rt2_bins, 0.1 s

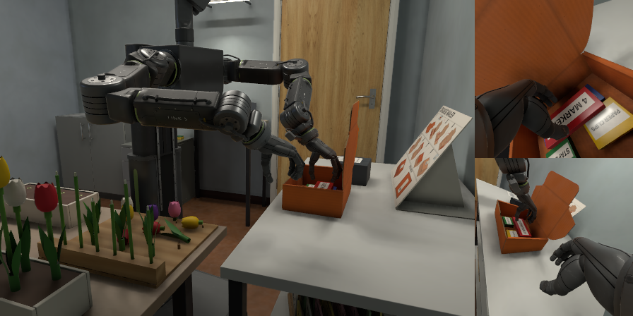R 539 -302 193, 0 25 -97, 70 70 18, 40, tips 13 13 105, 18 66 105, 3 66 105, -11 66 102, -23 68 91. L 568 -28 122, 0 0 -100, -100 -9 0, 46, tips 12 -9 105, 18 -67 105, 3 -68 105, -11 -67 102, -23 -65 92. Base. Camera 819 -1019 413, -47 85 -23, 88 48 0

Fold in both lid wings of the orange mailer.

0 128 128 128 128 128 128 130 128 128 128 128 128 128 128 128 128 128 128 128 128 128 128 123 127 137 128 128 128 166 128 126 128 128 128 128 128 128 128 128 128 128 128 128 128 128 128 128
